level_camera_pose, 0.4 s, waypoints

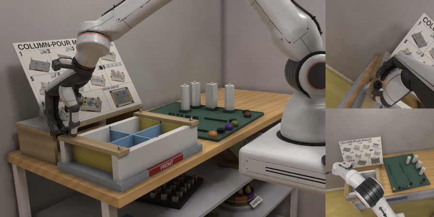R -300 298 1043, -1 100 0, -78 0 63, 45, tips 22 31 177, 33 98 178, 9 98 178, -14 58 87, -31 57 78. Base. Camera 426, -1 23 97, 100 4 0
R425575511499600500422500563045t500500500i500500500m500500500r500500500l500500500 B500500500

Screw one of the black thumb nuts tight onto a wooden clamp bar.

R425574511500600500416500555042t500503500i500501500m500501500r500500505l500500503
